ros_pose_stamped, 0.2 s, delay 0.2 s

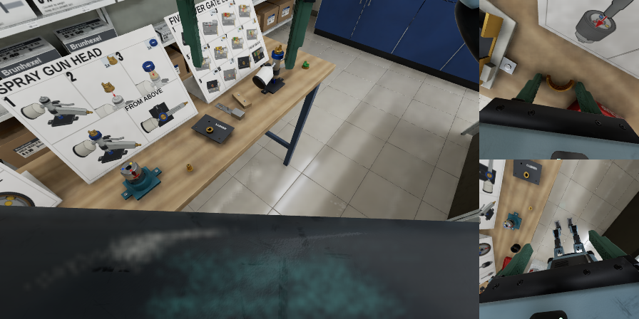R 366 7 393, 0 0 -100, 0 -100 0, 110. L -38 623 13, 0 -1 -100, 96 -29 0, 66. Base. Camera 111 3 530, 56 2 -83, 4 -100 0
right_pose: {position: {x: 0.3656, y: 0.0065, z: 0.3932}, orientation: {x: -1.000, y: 0.000, z: 0.000, w: 0.000}}
right_gripper: {position: 0.1100}
left_pose: {position: {x: -0.0381, y: 0.6225, z: 0.0133}, orientation: {x: 0.802, y: 0.597, z: -0.003, w: 0.002}}
left_gripper: {position: 0.0663}
base: {forward: 0.0000, left: 0.0000, turn_left: 0.000}

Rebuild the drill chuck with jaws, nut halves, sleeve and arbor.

left_pose: {position: {x: -0.0380, y: 0.6225, z: 0.0134}, orientation: {x: 0.802, y: 0.597, z: -0.006, w: 0.000}}
left_gripper: {position: 0.0395}
